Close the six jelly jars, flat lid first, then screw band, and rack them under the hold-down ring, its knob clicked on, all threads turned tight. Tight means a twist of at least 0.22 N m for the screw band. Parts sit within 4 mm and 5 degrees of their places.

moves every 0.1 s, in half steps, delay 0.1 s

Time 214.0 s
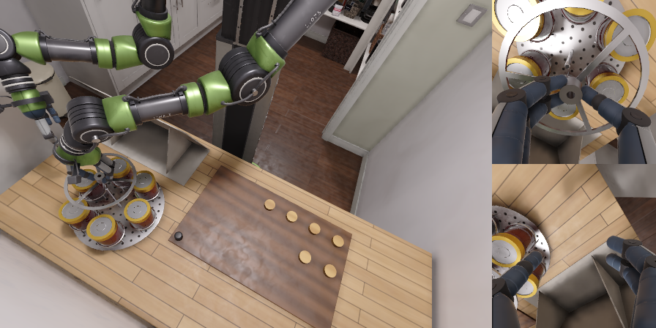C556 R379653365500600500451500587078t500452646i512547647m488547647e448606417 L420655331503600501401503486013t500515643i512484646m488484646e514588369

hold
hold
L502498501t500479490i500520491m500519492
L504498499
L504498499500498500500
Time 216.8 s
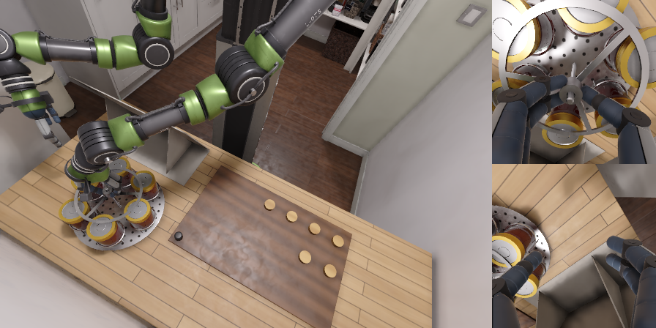C556 R379653365500600500451500587078t500452646i512547647m488547647e448606417 L423667326504600501401504485013t500515643i512484646m488484646e512585365

Lt500489496i500511496m500510496
Lt500501500i500501500m500501500
Lt500501500i500499500m500499500
Lt500502500i500498500m500498500
L504486501t500503500i500497500m500497500
L506462502t500507500i500493500m500493500
L520448495t500508501i500493500m500492500
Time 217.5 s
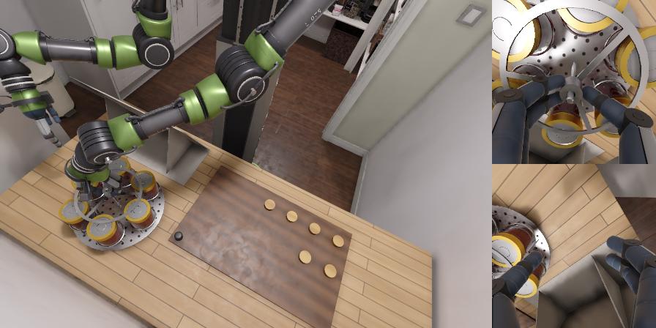C556 R379653365500600500451500587078t500452646i512547647m488547647e448606417 L422667326504600501401504485021t500519644i512480646m488481646e512586366

L543446485m500494500
L579464467499498502500
L614482451t500502501
L640500440499496502500
L654514435499496502500
